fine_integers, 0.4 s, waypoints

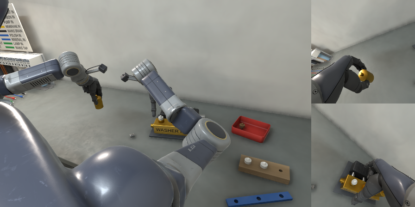R 597 91 141, 0 0 -100, 98 17 0, 71, tips 15 -12 123, 15 105 124, 6 43 75, -10 40 66, -22 39 60. L 490 350 178, 0 -1 -100, -82 -57 0, 31, tips 15 -25 124, 24 -70 126, 6 -71 125, -10 -43 56, -22 -41 51. Base. Camera -1 -334 594, 69 51 -51, 54 -84 -11
59673,9105,14113,20179,24076,15,7068,1540,-1157,12324,1535,10506,12394,594,4317,7534,-972,3990,6605,-2167,3934,5972,48983,35019,17806,27782,-14553,56,3054,1516,-2469,12427,2387,-6977,12562,630,-7070,12508,-1007,-4268,5594,-2182,-4145,5080,0,0,0

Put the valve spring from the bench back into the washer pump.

57615,11573,14075,18590,26165,438,4412,1507,647,12459,1492,8384,12521,590,4299,7522,-975,3980,6603,-2151,3936,5982,48969,35024,17871,27790,-14557,51,1564,1716,-3769,12127,2287,-6277,12363,564,-6443,12282,-1004,-4273,5584,-2131,-4115,5102,12,3,3
